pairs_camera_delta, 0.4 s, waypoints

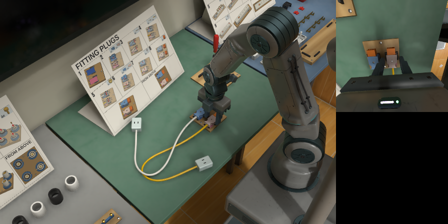R 161 20 1475, 3 65 76, 71 52 -47, 41. Base. Camera 1932, -2 -65 -76

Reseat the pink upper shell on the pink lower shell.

position x=+0 y=+1 z=+1 grip=-5 | base forward=+0 left=+0 turn_left=+0.0
